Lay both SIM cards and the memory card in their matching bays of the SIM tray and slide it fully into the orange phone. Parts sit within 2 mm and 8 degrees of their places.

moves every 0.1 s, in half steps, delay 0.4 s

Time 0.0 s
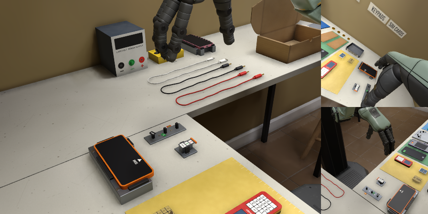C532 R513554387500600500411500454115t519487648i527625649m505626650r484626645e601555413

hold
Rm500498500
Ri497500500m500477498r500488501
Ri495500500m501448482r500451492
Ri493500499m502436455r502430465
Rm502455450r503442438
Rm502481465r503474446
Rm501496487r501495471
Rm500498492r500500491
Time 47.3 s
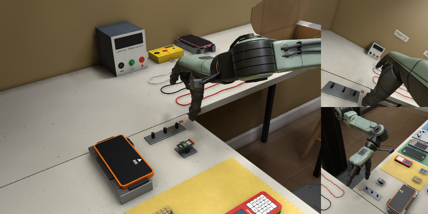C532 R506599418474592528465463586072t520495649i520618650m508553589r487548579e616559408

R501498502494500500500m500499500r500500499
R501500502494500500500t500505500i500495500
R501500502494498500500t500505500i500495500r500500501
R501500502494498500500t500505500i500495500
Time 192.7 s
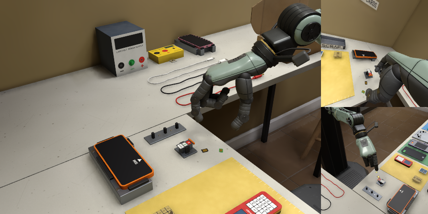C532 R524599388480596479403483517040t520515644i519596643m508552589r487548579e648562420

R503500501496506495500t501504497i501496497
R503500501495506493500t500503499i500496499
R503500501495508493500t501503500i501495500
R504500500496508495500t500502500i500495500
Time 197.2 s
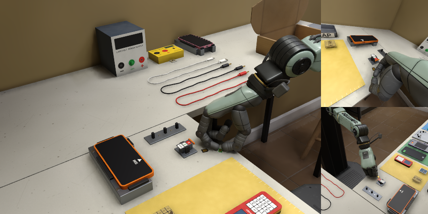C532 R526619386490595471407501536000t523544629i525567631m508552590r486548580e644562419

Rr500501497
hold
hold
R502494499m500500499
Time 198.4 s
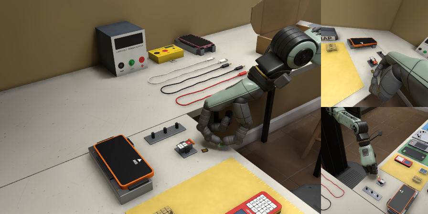C532 R526614386490595471407501537000t522543629i525566631m508552584r486549574e644562419

R473498519528478496500r500500501
R473498520530478495500m500500501
R473500520529480498500
R473498519530480500500
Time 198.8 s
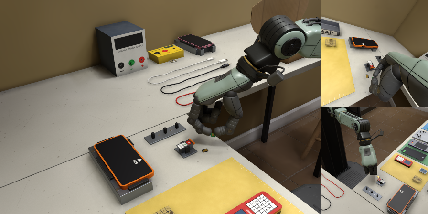C532 R520611391496599488403499523000t522543629i525566631m508552585r486549576e636562417

R475500518530478500500
R475500520529478502500
R476500522527478505500
R475500520528478507500
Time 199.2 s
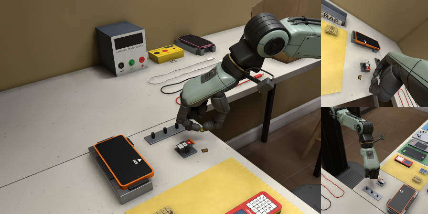C532 R515611396499599510400499506000t522543629i525566631m508552586r486549577e628562415

R475500520528478507500
R478502521528480507500
R478502521529480509500
R478502521529478509500
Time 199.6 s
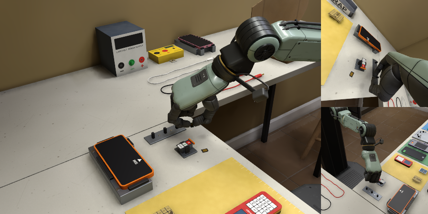C532 R509610402495595532401499489000t522543629i525566631m508552586r486549577e624561414

R480502520526478507500
R485510516521484505500
R490516508515488505500
R497512499508494504500
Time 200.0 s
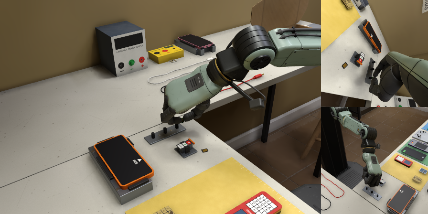C532 R503610407484585550404498472000t522543629i525566631m508552586r486549577e623561413

R504506492503498501500
R507504489i500499500
R507502491
hold
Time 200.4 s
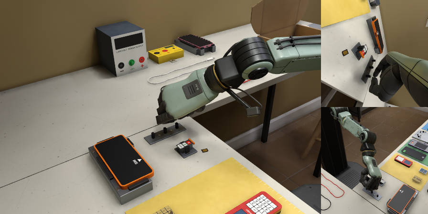C532 R499612411473575561409500460000t522543629i525566631m508552586r486549577e624561414

hold
hold
R499490503
R501482502500496500500
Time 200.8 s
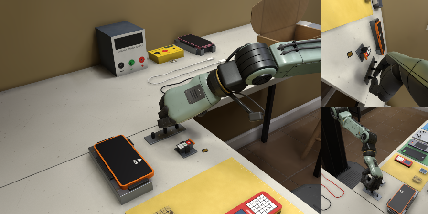C532 R500613409472574561409500459000t522543629i525566631m508552586r486549577e624561413

R508486499501484504500
R516494498504472505500
R521498499505466507500
R521500499505464507500
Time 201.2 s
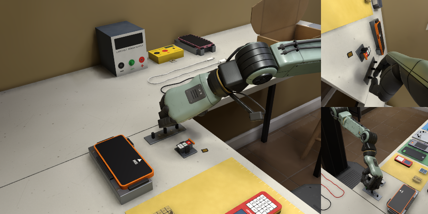C532 R500612410472574561409500459000t522543629i525566631m508552586r486549577e624561413

R520504497505466507500
R518502498505468507500
R516502498505470507500
R515500499504470505500
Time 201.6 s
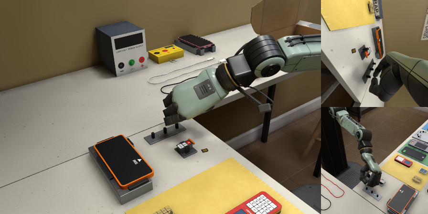C532 R502610409459572557418499443000t522543629i525566631m508552586r486549577e632562416

R515502499504472505500
R515502499504472505500
R515502501504472505500
R515500499504472505500
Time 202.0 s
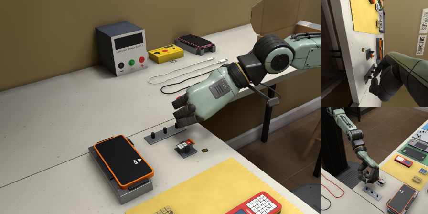C532 R506610408443567547435497424000t522543629i525566631m508552586r486549577e641563418

R516502498504470505500
R516502498505468507500
R516506498505466507500
R515512499504470505500
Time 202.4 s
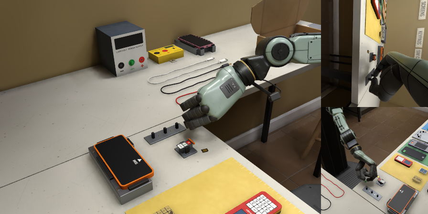C532 R509610407431564535453498412000t522543629i525566631m508552586r486549577e645562418

R508524499501480504500
R503532501501490502500
R500526500
R500516500
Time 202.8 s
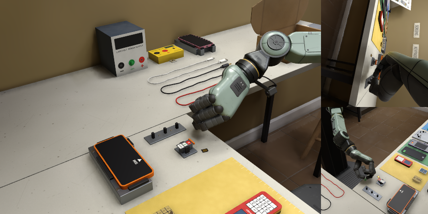C532 R512611406422559519476499403000t522543629i525566631m508552586r486549577e646562417

hold
hold
hold
hold
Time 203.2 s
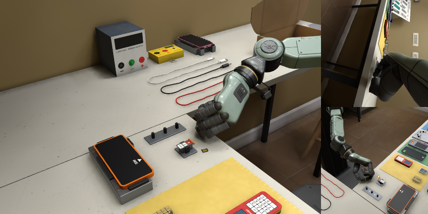C532 R513616406419557512485500401000t522543629i525566631m508552586r486549577e644562417

Rt500499500i500501500
hold
hold
Rt500496500i499506500m500500502r500500501
Rt500495500i499507499r500500502
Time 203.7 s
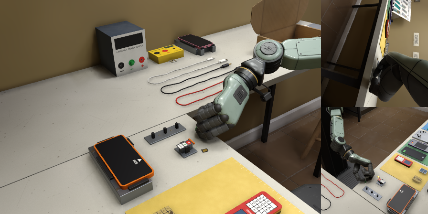C532 R513617406419557512485500401000t522543629i525566631m508552586r486549577e644562417

Rt500497500m500500502r500500502
Ri500502500r500500502
Rm500500501
hold
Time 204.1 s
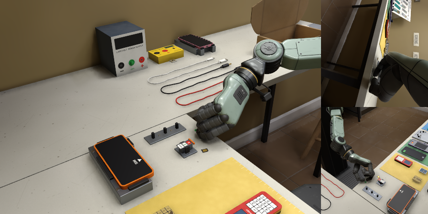C532 R513617406419557512485500401000t522542629i525567631m508552586r486549577e644562417

hold
R500492500
R500482500
R500470500499500498500
R497462499500500494500
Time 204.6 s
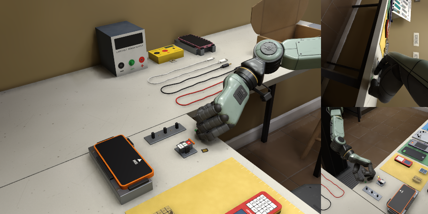C532 R513617406419557512485500401005t522539629i524574631m508552589r486549580e644562417

R496472500498502482500
R494486500495502470500
R492496503494502466500
R491498503493504464500
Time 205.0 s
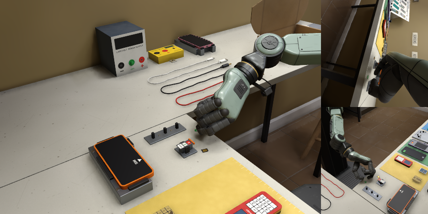C532 R513612406420559512485500401005t522539629i524574631m508552589r486549580e645562417

R492500503493504464500
R492500501493502464500
R492500501493502464500t500501500i500499500
R490500502493504464500
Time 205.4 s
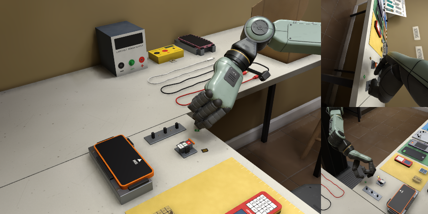C532 R513610406432572511484500401005t522539629i524574631m508552589r486549580e638563418

R491502503493504464500
R492500503493502464500t500501500
R492500503493502464500
R491502503491502465500
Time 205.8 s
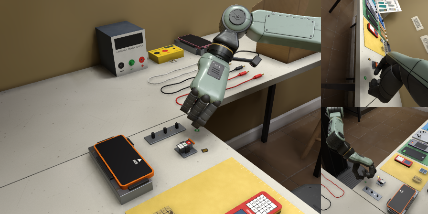C532 R512610406454589507481499402005t522539629i524574631m508552589r486549580e624561420

R491502503492502467500
R490502502492502467500i500499500
R492502501493504469500
R494500502495502476500
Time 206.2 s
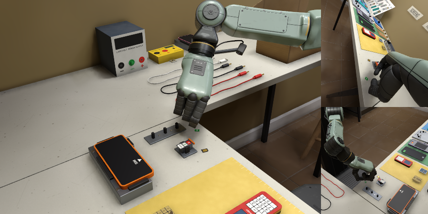C532 R511611407484599502478498402004t522540629i524573631m508552589r486549580e609558422

R497500503497500486500
hold
R502500499
hold
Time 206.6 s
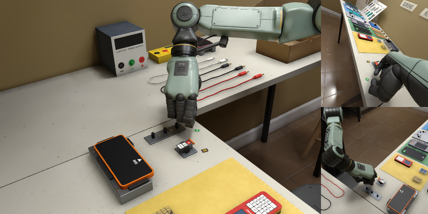C532 R510612407508600496476498403003t522540629i524572631m508552589r486549580e594552425

hold
hold
hold
hold
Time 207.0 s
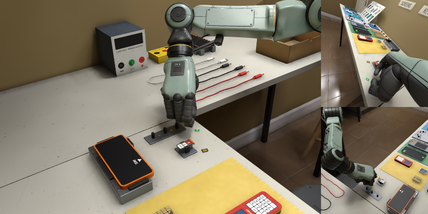C532 R510612407512599495476498403003t522540629i524572631m508552589r486549580e590550426

hold
R511506496500502500500
R519512495500504500500
R518520496
R508526497501502502500
R502526499
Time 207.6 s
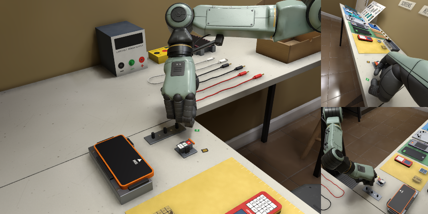C532 R510612407511599495476498403003t522540629i524572631m508552589r486549580e590550426

R500520500
R498514501
R500510500
hold
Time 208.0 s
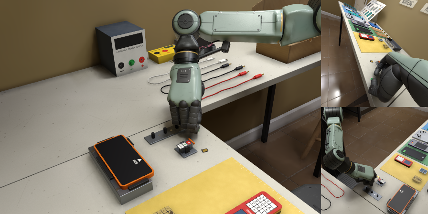C532 R513616406511599495474498404003t522540629i524572631m508552589r486549580e594552425

R500504500
hold
Rt500500501
Ri500498500
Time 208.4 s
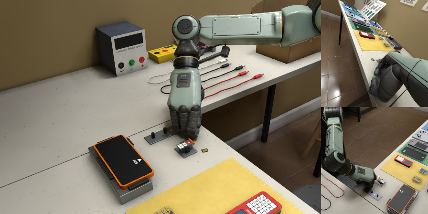C532 R513620406511599495474498404003t522541628i524572631m508552589r486549580e594552425

Rt500504500i500495500
hold
Ri501495500
Rt500503500i501495500
Rt500499501i500498501
R503504501t500500499i500499499m500500499r500500499
Rm500500497r500500497
Rt500503499i500498499m500500496r500500496
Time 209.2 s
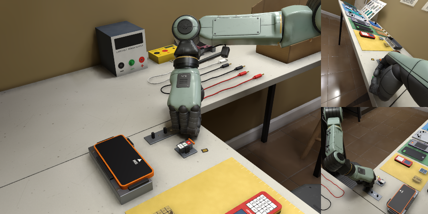C532 R513620406511599495474498404000t522544628i525567630m508552589r486549580e594552425

Rm500500496
Rt500502500m500500497r500501497
hold
hold
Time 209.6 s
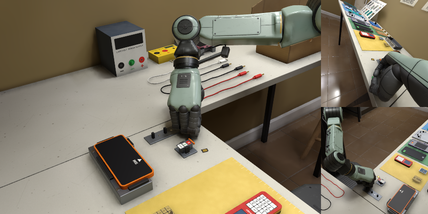C532 R513620406511599495474498404000t522544628i525567630m508552587r486549578e594552425

R500496500r500500499
R500486500
R500472500t500501500r500500501
R501464497499502498500m500500501
R495468491501514497500
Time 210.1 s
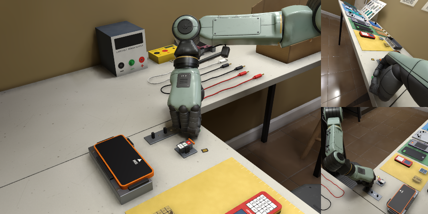C532 R513620406511599495474498404000t522544628i525567631m508552583r486550574e594552425

R488478485502524499500m500500502r500499501
R485488482502530499500i500499500r500499501
R484494480502534499500
R484494480500534500500r500500501
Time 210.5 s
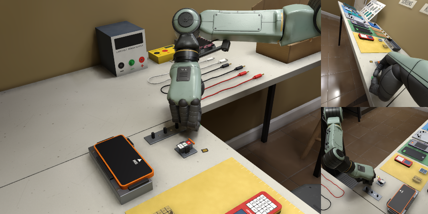C532 R513614406511599495473498404000t522544629i525566631m508552584r486550574e595552425

R487494481500534500500
R487496481502534499500m500500501
R484496480502534499500
R484496480502534499500
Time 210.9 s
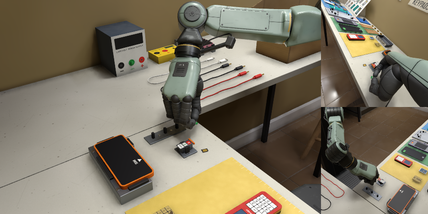C532 R510611402511599494452500412000t522544629i525566631m508552585r486549576e599554423

R484496480502534499500
R486496480502534499500
R486494480503534501500
R487496483501530502500
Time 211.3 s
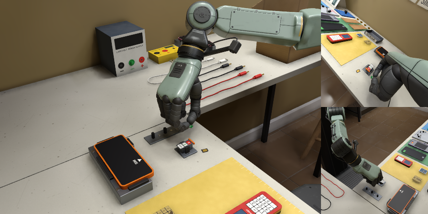C532 R507610398510599492431501428000t522544629i525566631m508552586r486549576e604556421

R491498486500522500500
R495498491500512500500r500500501
hold
hold
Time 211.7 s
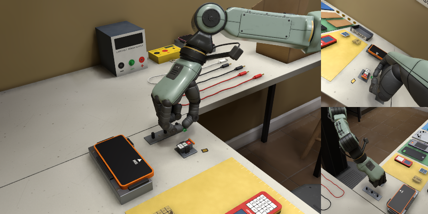C532 R504609394509599491416503446000t522544629i525566631m508552586r486549576e607557418

R501500502500500500500
hold
R500500500
hold
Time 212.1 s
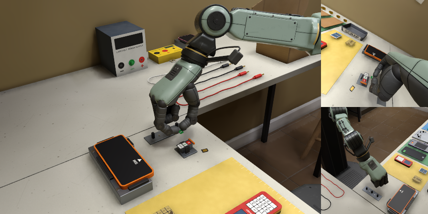C532 R502608392508599490409503458000t522544629i525566631m508552586r486549577e608558417

hold
R506508487
R511518477
R511522479
R507520485
R502514493
hold
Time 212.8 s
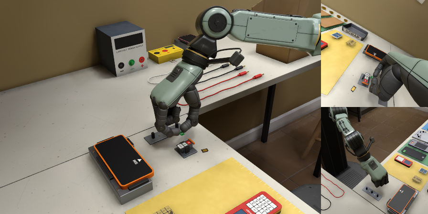C532 R502610390508599490409503458000t522544629i525566631m508552586r486549577e609558417

hold
hold
R502500499
R502502499
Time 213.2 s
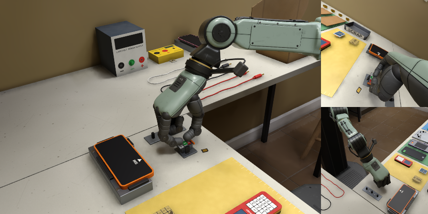C532 R504613387508599490409503458000t522544629i525566631m508552586r486549577e610558416

hold
hold
hold
R500498500
hold
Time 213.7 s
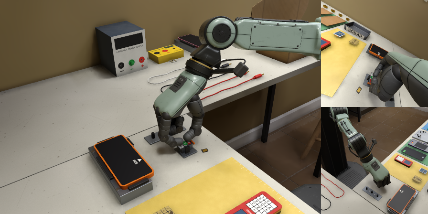C532 R504614387508599490409503458000t522544629i525566631m508552586r486549577e610558416

hold
R501502502
hold
R500502500
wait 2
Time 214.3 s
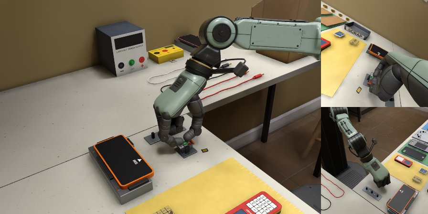C532 R504613387508599490409503458000t522544629i525566631m508552586r486549577e610558416

hold
Ri500499500
Rt500499500i500501500
hold
Rt500498500i500502500
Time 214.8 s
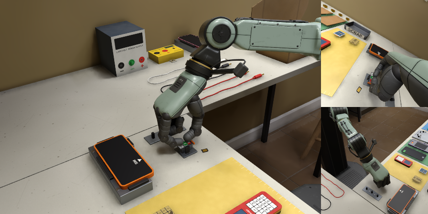C532 R504614387508599490409503458000t522544629i525566631m508552586r486549577e610558416

Rt500496500i499506500m500500502r500500501
Rr500500502
Rt500498500m500500502
Rm500501502
